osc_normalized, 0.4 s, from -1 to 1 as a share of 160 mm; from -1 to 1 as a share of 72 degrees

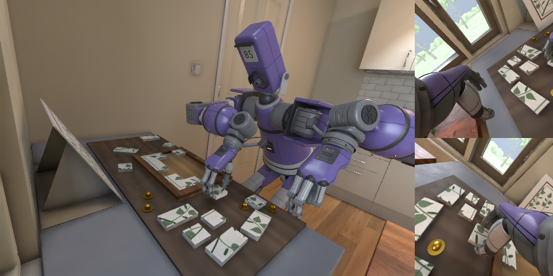R 493 182 54, 0 0 -100, 99 15 0, 45, tips 15 17 124, 23 76 125, 6 76 125, -10 42 56. L 440 417 141, 0 0 -100, -99 -15 0, 56, tips 15 -11 124, 24 -82 126, 6 -83 125, -10 -40 66. Base. Camera 838 597 383, -54 -79 -30, -84 54 11

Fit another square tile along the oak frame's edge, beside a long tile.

[-0.016, -0.062, 0.076, 0.012, 0.006, 0.103, 0.37, 0.000, 0.000, 0.000, 0.000, 0.000, 0.000, 0.000, 0.000, 0.000, 0.000, 0.000, 0.000, 0.000, 0.000, 0.000, 0.000, 0.000, 0.000, -0.17, 0.000, 0.000, 0.000, 0.000, 0.000, 0.000, 0.000, 0.000, 0.000, 0.000, 0.000, 0.000, 0.000, 0.000, 0.000]
